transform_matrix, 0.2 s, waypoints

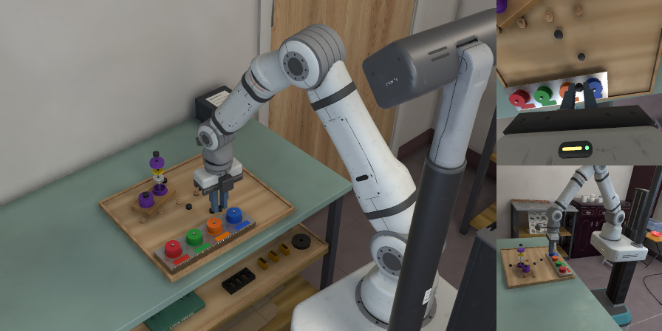R 539 124 77, 0 0 -100, -1 -100 0, 15. Base. Camera -476 750 1161, 64 -45 -63, -57 -82 0
matrix: 1.000 -0.009 0.002 0.539 -0.009 -1.000 0.003 0.124 0.002 -0.003 -1.000 0.077; gripper: 0.015
base: 0.000 0.000 0.000

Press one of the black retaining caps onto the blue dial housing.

matrix: 1.000 -0.010 0.001 0.525 -0.010 -1.000 -0.001 0.097 0.001 0.001 -1.000 0.077; gripper: 0.000
